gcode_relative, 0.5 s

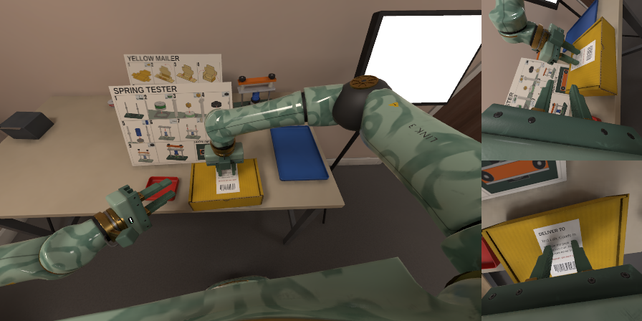R 465 -13 88, 0 -1 -100, -5 -100 1, 35. L 376 147 174, 66 -70 -27, -36 2 -93, 30. Base. Head -9 53. Camera 131 -10 587, 60 -9 -80, -15 -99 0

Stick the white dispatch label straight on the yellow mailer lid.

T1 G91 G1 X-10.6 Y0.3 Z9.6
T2 G91 G1 X0.2 Y0.6 Z-0.1 A0.1 B0.1 C0.0 S30.3
